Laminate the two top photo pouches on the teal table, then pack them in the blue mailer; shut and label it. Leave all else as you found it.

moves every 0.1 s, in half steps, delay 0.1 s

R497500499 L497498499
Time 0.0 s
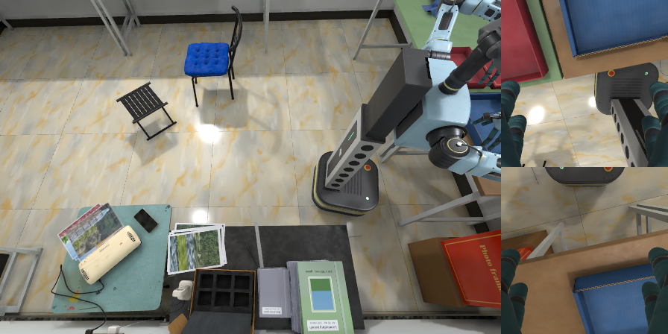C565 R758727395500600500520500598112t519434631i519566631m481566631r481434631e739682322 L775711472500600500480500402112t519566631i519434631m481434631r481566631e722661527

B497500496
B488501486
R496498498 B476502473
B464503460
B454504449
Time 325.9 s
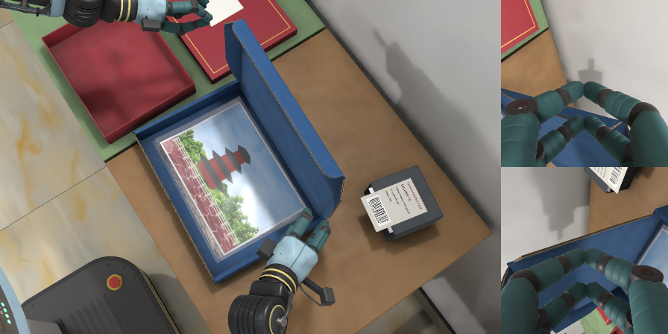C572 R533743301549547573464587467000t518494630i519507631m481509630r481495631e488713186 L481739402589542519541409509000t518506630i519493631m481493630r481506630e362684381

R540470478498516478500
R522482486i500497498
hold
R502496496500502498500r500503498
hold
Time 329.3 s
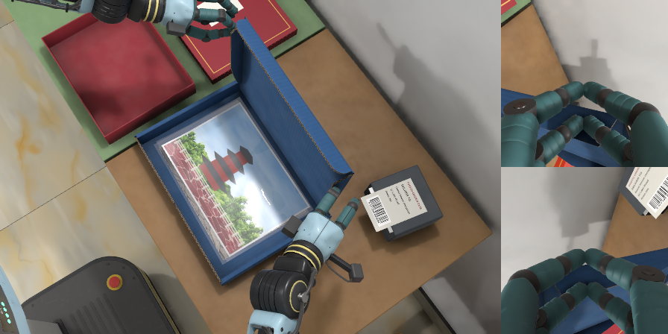C572 R542738310552543574476590465000t518494630i519507630m481509630r481496629e492712196 L494738396590542506542409503000t518505630i519492630m481493630r481505630e375683382

hold
R496500502
R498500500 L500500494500500500500m500503499
R502500498502500500500 L500500496500498500500
R508500492502502500500m500497499 L498500502500494500500r500499500
R516498488502504500500 L496500506500492500500r500498499
R522498484500506500500 L494498510500488500500r500498499
R524498482500508500500r500501500 L492498512500486500500
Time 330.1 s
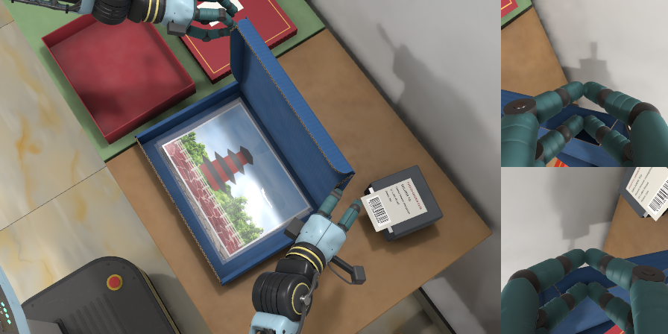C572 R544738309553542574475591466000t518494630i519507630m481509630r481496629e492712195 L494738397590542509542409504000t518505630i519492630m481492630r481506630e375683382

R524498482500510500500 L492498514500486500500
R520500486500512500500r500501499 L494498514500486500500
R518500492500512500500r500502499 L496500510500486500500
R514500500500510500500 L498500506500488500500
R510498502 L498498504
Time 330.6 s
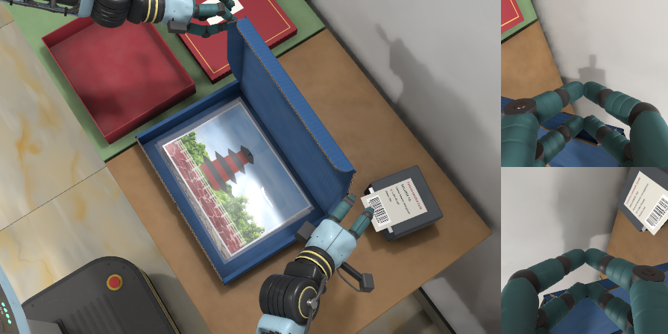C572 R549738307558542570473591468000t518494630i519507630m481509630r481495630e492713196 L493738400589542518542409509000t518505630i519492630m481493630r481506630e374685382

R506498502 L498498502500494500500
hold
hold
Lm500504499
hold
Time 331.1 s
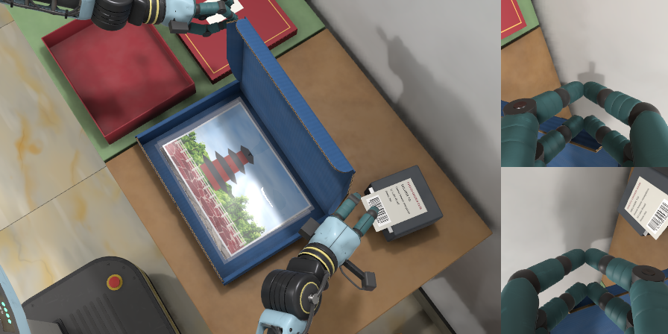C572 R550738307559542569472591468000t518494630i519507630m481509630r481495630e492713197 L493738401588542521541409510000t518505630i519492630m481493630r481506630e374685382

Rm500497499r500503499
L498498496r500497499
R500498500
R500498502 L498498494
R500498504500498500500m500496499 L500500492502498500500
R496500508 L502500490
R492500512 L502500488
R488498512500498500500 L504498486500502500500
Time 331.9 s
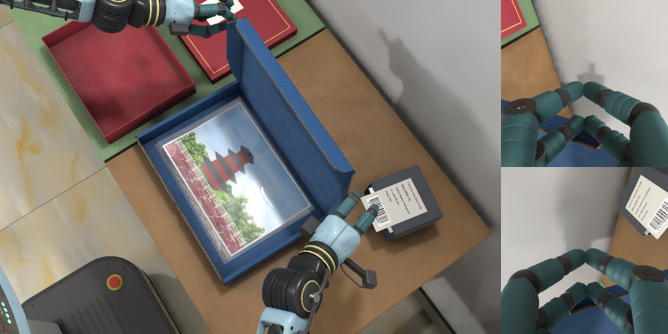C572 R550738309558542569472591468000t518494630i519507630m481508631r481495630e493713198 L493739400588542522541409510000t518505630i519492630m481493630r481507630e374685382

R484498512500496498500 L504498486500504500500
R482498510500492498500 L504498486500508500500
R480498510500490500500 L504498486500510500500
R482498510500486500500 L504498484500514500500
R482498508500484500500 L504498484500516500500
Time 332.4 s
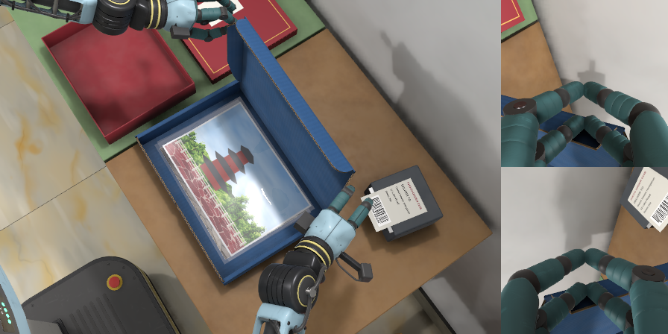C572 R547738311555542572474591466000t518494630i519507630m481508631r481495630e493713198 L494738398589542518542409508000t518505630i519492630m481493631r481506630e375685382

R486498508502484500500 L502498484500516500500
R486498506502486500500 L504498484500514498500
Re502500504
Rm500496498 Lm500504498r500499500
Rm500496498 L504500488500504500500m500504498
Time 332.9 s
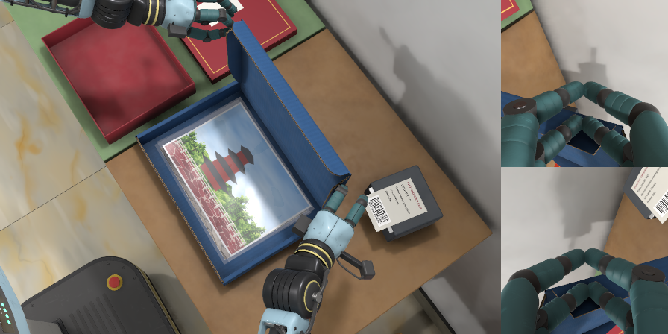C572 R546738312549542576478591465000t518494630i519507630m481510631r481498629e494711197 L494738397590542511542409505000t518505630i519492630m481492631r481504629e374684382

Ri500496499
hold
Rr500500501
R492502506 L504502488m500504498r500501500
R490502506500498502500r500499500 L502502486
R484504502500496502500m500496498 L496502482500506500500
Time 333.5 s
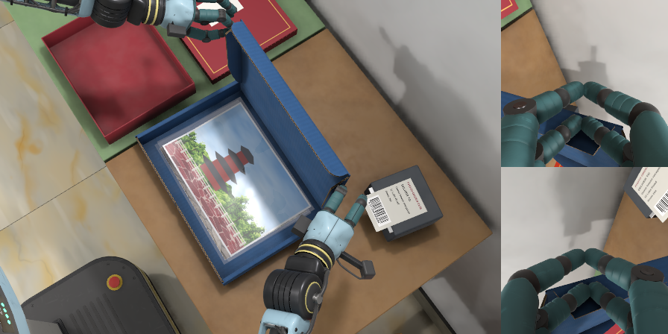C572 R546738311549542577478591465000t518494630i519507631m481510631r481498628e494711197 L494738397590542510542409504000t518505630i519492630m481491631r481504628e374684382

R474506496500494500500 L486504476500508500500
R462508486500490500500r500499501 L472508466500512500500
R448512478500486500500 L458512458498516500500
R438518470500484500500 L448520452498520500500
R434524464500480500500 L442524448500520500500
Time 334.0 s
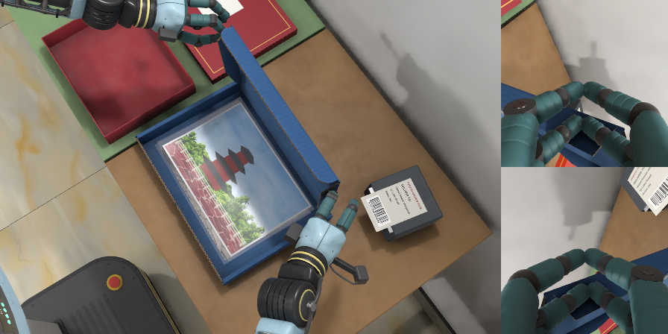C572 R540739308545542579480591463000t518494630i519507631m481510631r481498628e492709190 L488739393591542504542409502000t518505630i519492630m481492631r481504628e368684382

R434530460500480500500 L442530444500520500500
R436536456500478502500i500497498 L444532442500520500500
R440540452500480502500 L448536442500520502500
R448542444498480500500 L448540446500520502500
R452544442498480500500 L450542444500518502500r500499500
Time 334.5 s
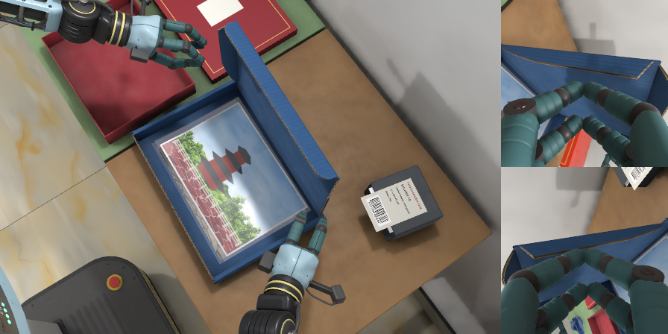C572 R527746300533542584485591461000t518494630i519507630m481510630r481496629e489706180 L477746382590542492542409496000t518505630i519492630m481492630r481506629e358688380

R456548442496480502500i500497499 L454546444500518502500
R458552446496484502500 L456550446500514504500
R460556448496488502500 L458554448502510504500
R460560452496492502500r500502500 L460558450502506506500
R462562456494494502500m500496499 L460562456m500503499r500498500
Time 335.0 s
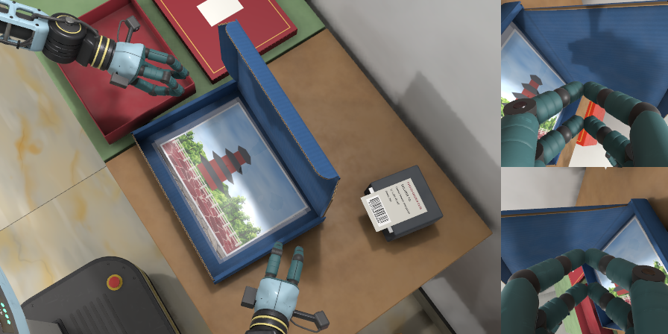C572 R518756289523544587489590457000t518494630i519507630m481509630r481496629e485702173 L468756370588544483544410491000t518505630i519492630m481493630r481506629e353692378

R462564462 L460564462500502506500
R464564468494498502500 L462566468r500497499
R468558476r500503499 L468558474500500504500m500503499r500497499
R474544482496500500500 L474546482502500504500
R484530488 L482530488
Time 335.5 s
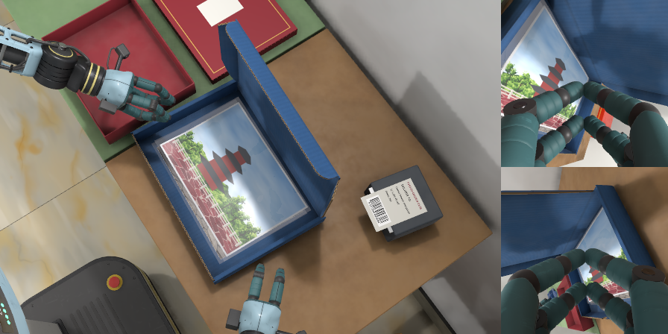C572 R511769282521547586489588454000t518494630i519507630m481509630r481496630e480707170 L460769363586547482546412490000t518505630i519492630m481493630r481506630e350700374

Lm500504499
hold
hold
hold
R502490502500502500500i500496499 L500490508500498500500
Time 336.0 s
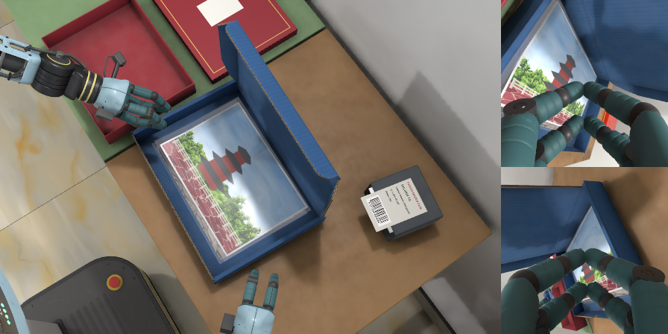C572 R510772281521548585489588453000t518494630i519507630m481509631r481496630e479708170 L459772363586548482547413490000t518505630i519492630m481493631r481506630e349701374

R506480504500504500500 L502480518
R514462508498508500500 L504462536500494502500
R520446512498512502500 L506446552500492502500
R526432516498516502500 L508434566500490504500
R530426518498516502500 L510428572500490504500
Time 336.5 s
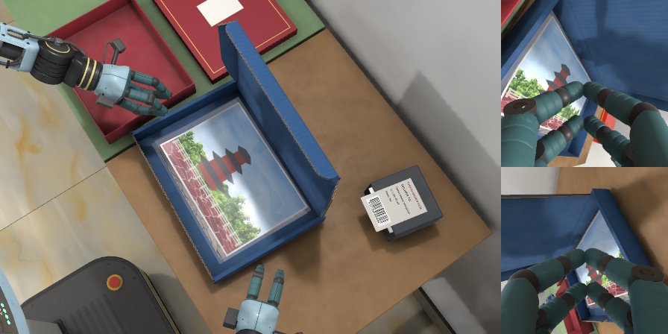C572 R513764283526549583485587453000t518494630i519507631m481509631r481496630e480706170 L460764370586550486549413492000t518505630i519492630m481493631r481506630e350693376

R532424520496518500500 L510426574500488502500
R534426522496518500500 L514426574500488502500
R542432526498520500500 L526430568500484502500
R552436530500520500500 L540434562500482502500
R562442534500522500500 L554440556500478502500
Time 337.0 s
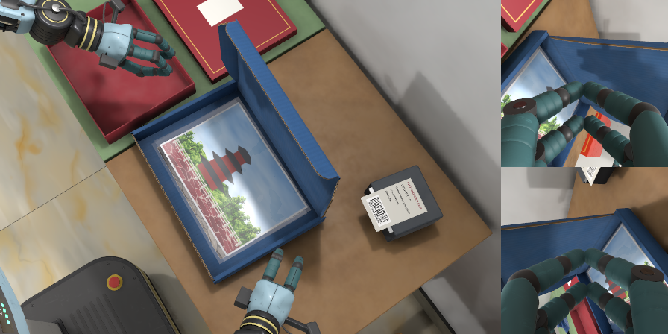C572 R522750288536551578478586454000t518494630i519507631m481509631r481496630e484704173 L465750385586551493551414497000t518505630i519492630m481493631r481506630e353682379

R568446538500524500500 L562444552500476500500
R568450538500524500500e522530554 L566448550502476500500
R566454538500524500500 L564452546502476500500
R558464536500522500500 L558462538502478500500
R550474534500520498500 L552472530502480500500
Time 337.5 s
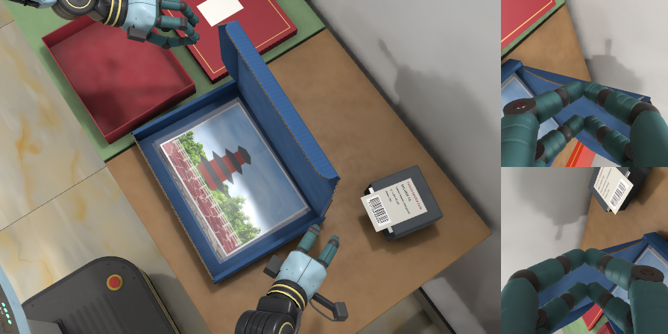C572 R536740296548552571471586457000t518494630i519507631m481509631r481496630e489709183 L478740396585552507551414505000t518505630i519492630m481493631r481506630e366671382

R540486530500516498500 L544484520502482500500
R532492528500512498500 L538490512502486500500
R522496528500508500500m500496499 L532496504
R512498526500506500500 L528498498500494500500
R502498526502502500500i500497498 L522498494500498500500
